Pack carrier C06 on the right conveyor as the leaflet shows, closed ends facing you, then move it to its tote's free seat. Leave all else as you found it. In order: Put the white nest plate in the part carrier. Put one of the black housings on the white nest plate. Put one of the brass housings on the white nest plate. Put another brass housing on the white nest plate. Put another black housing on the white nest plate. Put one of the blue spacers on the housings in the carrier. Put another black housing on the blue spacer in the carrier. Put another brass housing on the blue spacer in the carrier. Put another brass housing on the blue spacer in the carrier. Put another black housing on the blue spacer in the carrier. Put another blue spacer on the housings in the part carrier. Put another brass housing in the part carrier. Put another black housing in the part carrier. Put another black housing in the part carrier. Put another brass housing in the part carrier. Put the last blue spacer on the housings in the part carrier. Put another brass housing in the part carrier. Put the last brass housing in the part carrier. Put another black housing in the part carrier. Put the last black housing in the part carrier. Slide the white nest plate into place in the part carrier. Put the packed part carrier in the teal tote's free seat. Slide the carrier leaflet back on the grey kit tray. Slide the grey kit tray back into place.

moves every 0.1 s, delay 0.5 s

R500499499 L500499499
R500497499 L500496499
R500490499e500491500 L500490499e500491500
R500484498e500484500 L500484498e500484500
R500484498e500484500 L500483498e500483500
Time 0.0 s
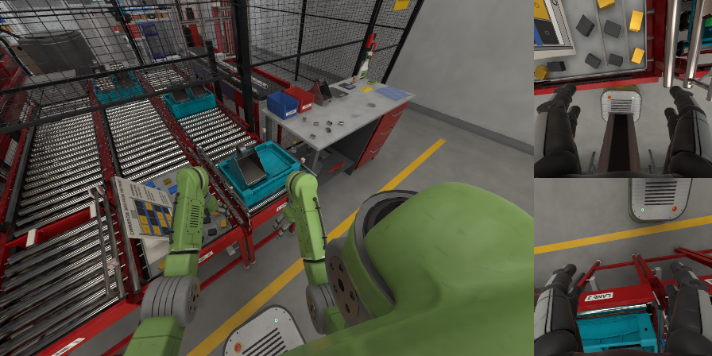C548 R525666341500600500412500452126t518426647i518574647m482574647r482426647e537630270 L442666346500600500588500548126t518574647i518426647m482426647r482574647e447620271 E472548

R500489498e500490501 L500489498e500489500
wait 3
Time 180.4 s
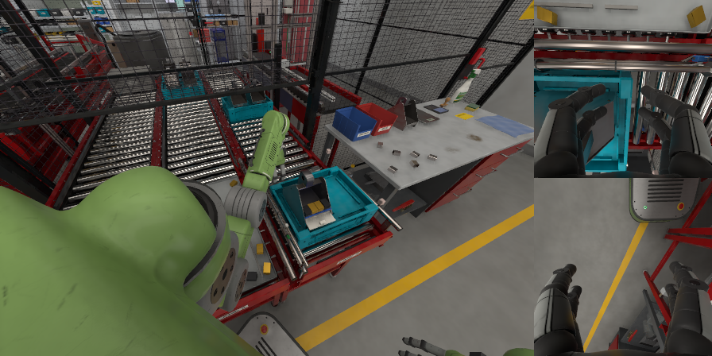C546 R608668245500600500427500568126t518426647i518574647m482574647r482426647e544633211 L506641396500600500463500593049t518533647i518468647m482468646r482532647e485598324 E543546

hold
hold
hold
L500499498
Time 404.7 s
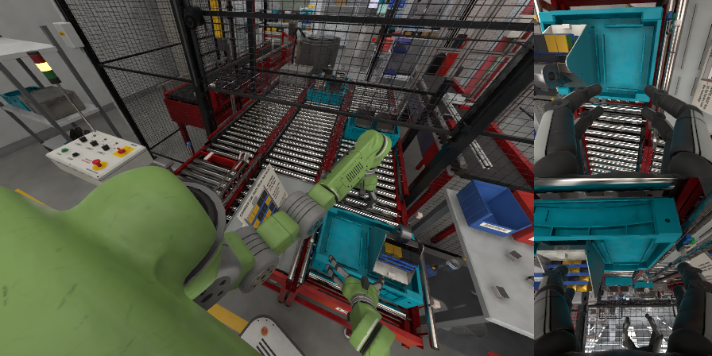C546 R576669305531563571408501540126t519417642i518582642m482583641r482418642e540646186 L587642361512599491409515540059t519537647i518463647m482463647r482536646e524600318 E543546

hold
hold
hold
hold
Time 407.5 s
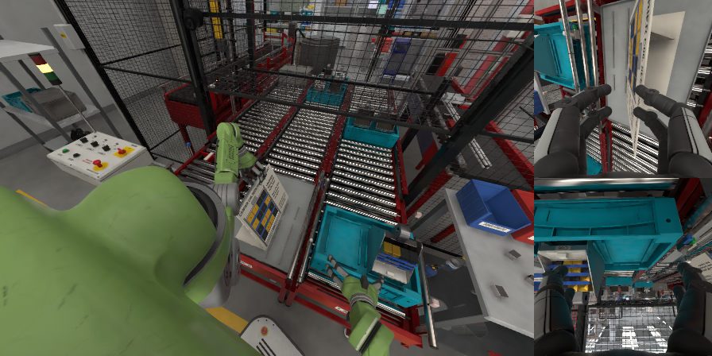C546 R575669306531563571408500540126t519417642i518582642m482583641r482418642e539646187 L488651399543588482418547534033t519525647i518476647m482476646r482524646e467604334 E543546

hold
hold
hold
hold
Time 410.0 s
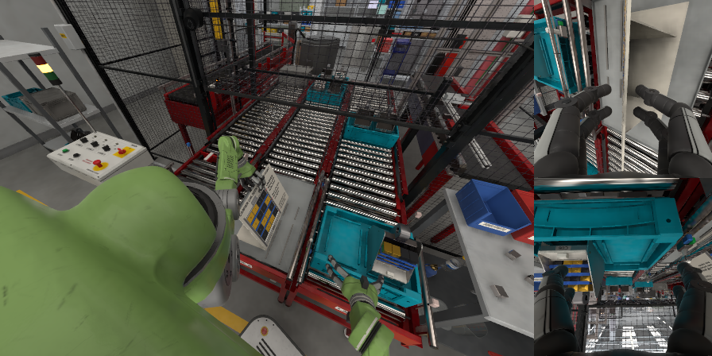C546 R575669306531563571408500540126t519417642i518582642m482583641r482418642e539646187 L487666399545587480420549533033t519525647i518476647m482476646r482524646e466611335 E543546

Lt500495500i500505500m500505500r500496500
Lt500495500i500505500m500505500r500496500
Lt500495500i500505500m500505500r500496500
Lt500495500i500505500m500505500r500496500
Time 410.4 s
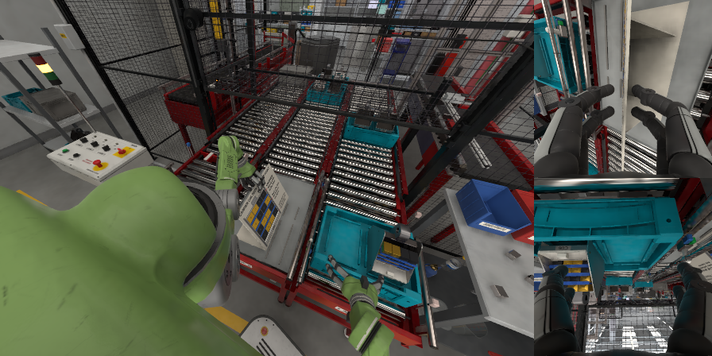C546 R575669306531563571408500540126t519417642i518582642m482583641r482418642e539646187 L487666399545587480420549533022t519519647i518480647m482480646r482520646e466611335 E543546

Lt500497500i500505500m500505500r500496500
Lt500500499i500505500m500505500r500496500
Li500505500m500505500r500496500
Li500504500m500505500r500496500
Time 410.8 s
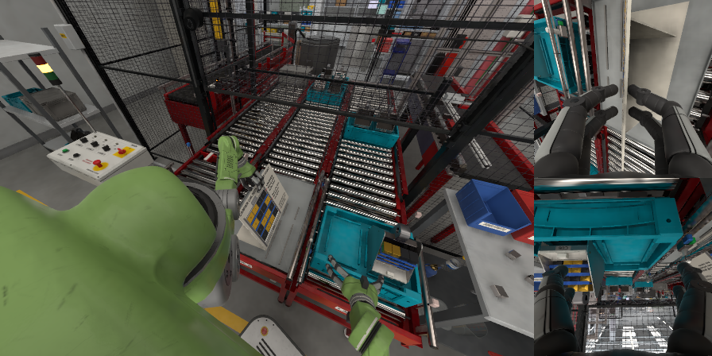C546 R575669306531563571408500540126t519417642i518582642m482583641r482418642e539646187 L487666399545587480420549533012t519513647i518485647m482485646r482516646e466611335 E543546

Li500501500r500496500
Lt500498499i500504498m500504498r500497498
Lt500494498i500509495m500508495r500492496
Lt500491497i500514493m500513493r500487494
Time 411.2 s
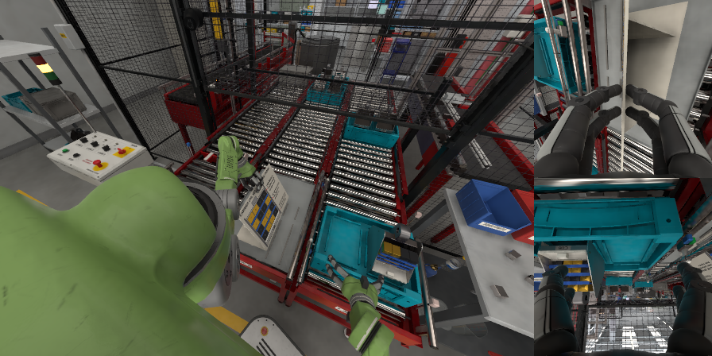C546 R575669306531563571408500540126t519417642i518582642m482583641r482418642e539646187 L487666399545587480420549533002t519510647i518492647m482491647r482511646e466611335 E543546

Lr500487494
L501497498501500501500
L502496498502500503500
L501495499t500492496
L499495500501500502500
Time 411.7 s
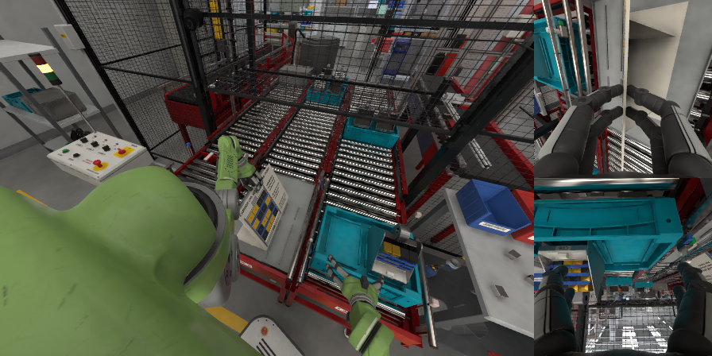C546 R575669306531563571408500540126t519417642i518582642m482583641r482418642e539646187 L487666400545587480420549533000t519510646i518494647m482494647r482510646e466611335 E543546

L494496502
L490498504
L488499505
L488498506
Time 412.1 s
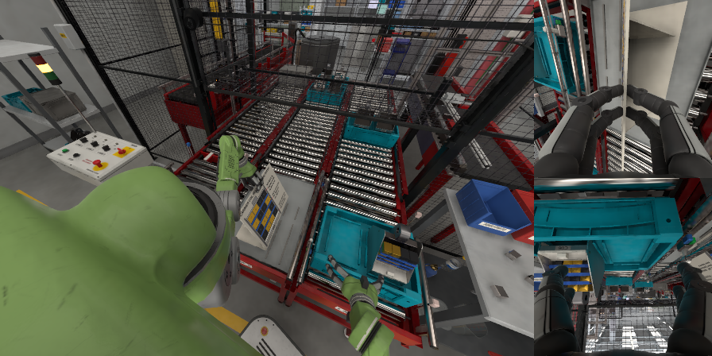C546 R575669306531563571408500540126t519417642i518582642m482583641r482418642e539646187 L488665399543588482418547534000t519509646i518495646m482495646r482509646e467612334 E543546

L488497506
L487498505
L488498504
L489498504
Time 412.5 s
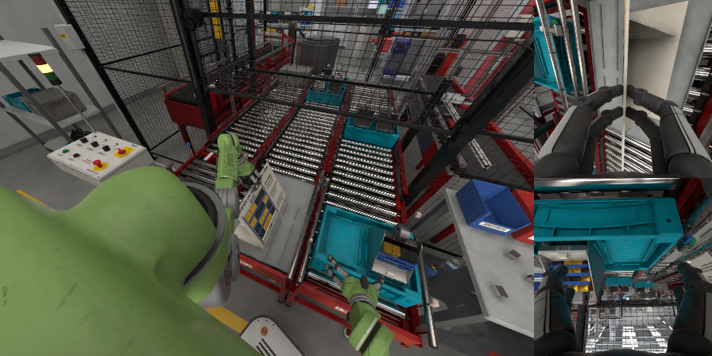C546 R575669306531563571408500540126t519417642i518582642m482583641r482418642e538646187 L484665401542589482418546534000t519509646i518495646m482495646r482509646e466610335 E543546

L488500505
L488501505500500499500
L489501504499500498500
L491501502499500497500
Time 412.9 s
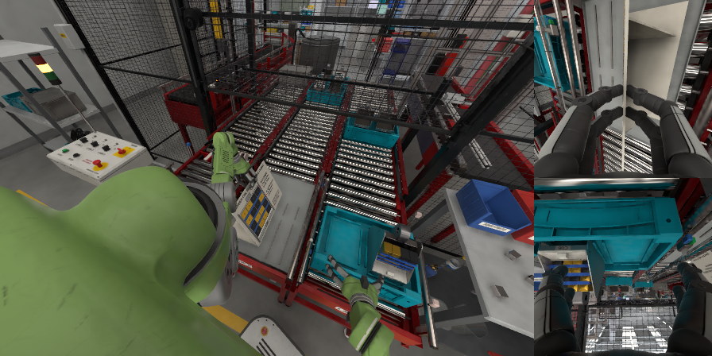C546 R575669306531563571408500540126t519417642i518582642m482583641r482418642e539646187 L479665404542589482418546534000t519509646i518495646m482495646r482509646e464608338 E543546

L495500501
hold
hold
hold
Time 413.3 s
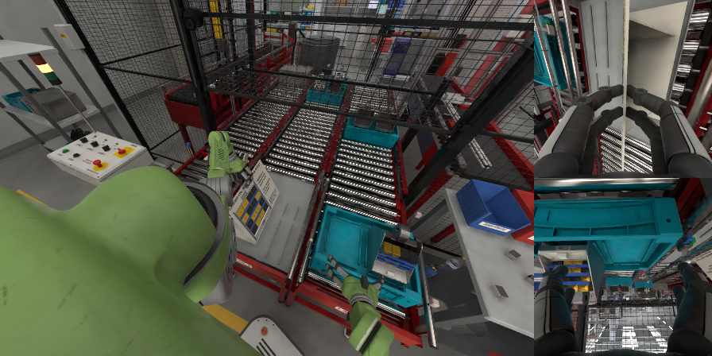C546 R575669306531563571408500540126t519417642i518582642m482583641r482418642e539646187 L474665407543588481418547534000t519509646i518495646m482495646r482509646e461605342 E543546

hold
L500499498t500496498i500506497m500506497r500494497
Lt500501500i500501500m500501500r500499500
Li500499500m500499500r500501500
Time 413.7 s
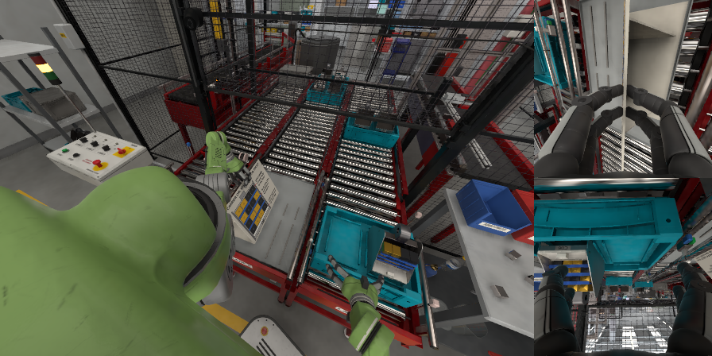C546 R575669305531563571408500540126t519417642i518582642m482583641r482418642e539646187 L472666408545587480420549533000t519509646i518495646m482495646r482509646e459604344 E543546

Lt500501500i500498500m500498500r500501500
Lt500502500i500498500m500498500r500502500
Lt500503500i500497500m500497500r500503500
Lt500509500i500489500m500489500r500509500
Lt500513500i500484500m500484500r500513500
Lt500510500r500511500
hold
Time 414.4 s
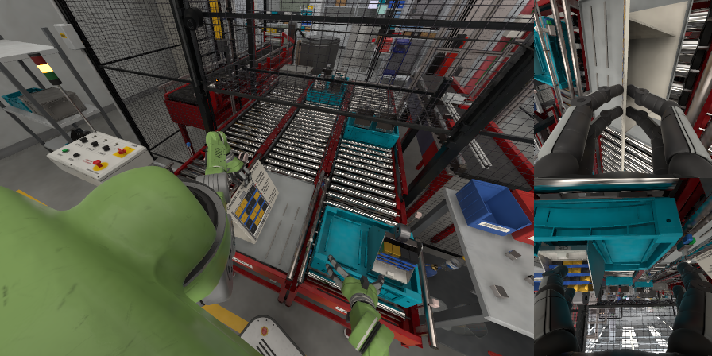C546 R575669306531563571408500540126t519417642i518582642m482583641r482418642e539646187 L472666408545587481419549534002t519511646i518493646m482493646r482511646e459604344 E543546

Lm500496500
hold
L499496499
L496491500
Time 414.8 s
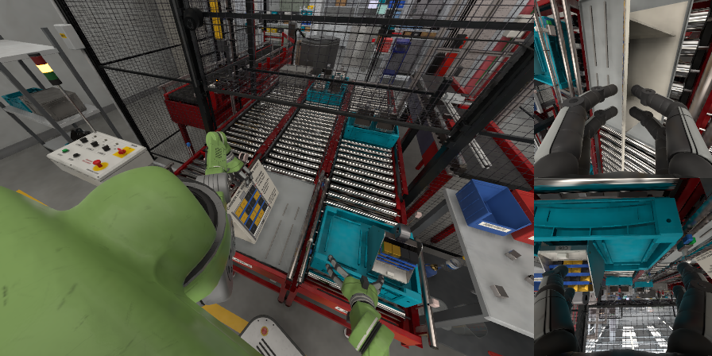C546 R575669306531563571408500540126t519417642i518582642m482583641r482418642e539646187 L472666408545587481419549534024t519521646i518482646m482482646r482520646e459604344 E543546

L492484502
L488477503
L487475503
L489477503
L492479502
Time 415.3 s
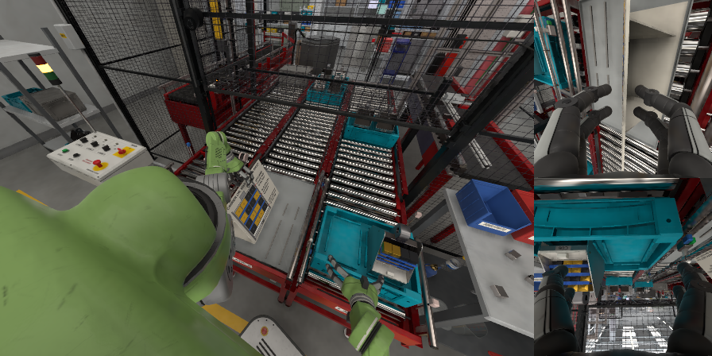C546 R575669306531563571408500540126t519417642i518582642m482583641r482418642e539646187 L472666408545587481419549534032t519524646i518476647m482476646r482524646e459604344 E543546

L494479501500501500500
L501480499500504501500e502489504
L511481497501509503500e509491504
L520485495502514504500t500507500i500494500m500494500r500506500e516490503
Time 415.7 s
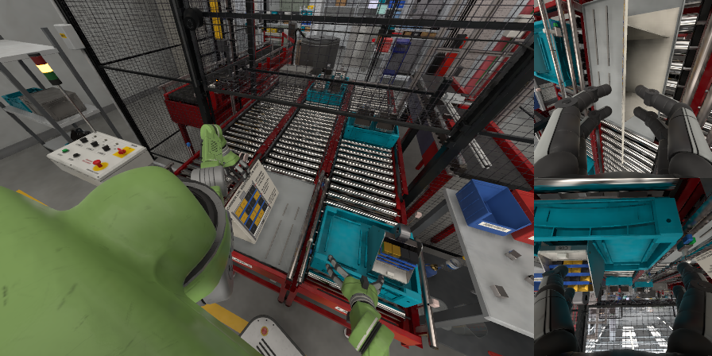C546 R575669306531563571408500540126t519417642i518582642m482583641r482418642e539646187 L468658410545587481419549534032t519524646i518476647m482476646r482525646e456598346 E543546

L524490494503517505500t500512500i500488500m500488500r500512500e519490502
L525495494503519505500t500516500i500484500m500484500r500516500e521496501
L525498494503519504500r500512500
L525502493504519504500
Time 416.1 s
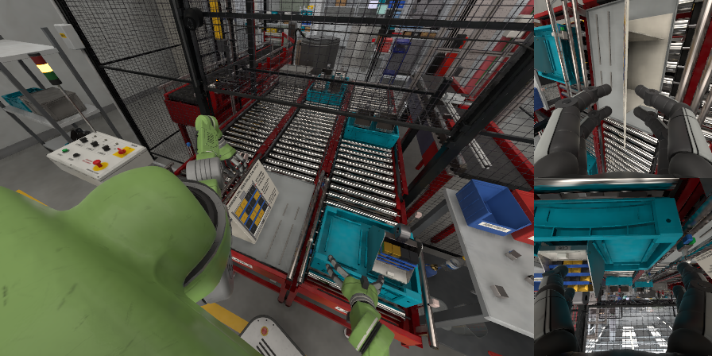C546 R575669306531563571408500540126t519417642i518582642m482583641r482418642e539646187 L465648411544587480420548536032t519524646i518476647m482476646r482525646e456592348 E543546

L526506492505519504500
L527511491505518504500
L527515491505518503500
L528521490505519503500
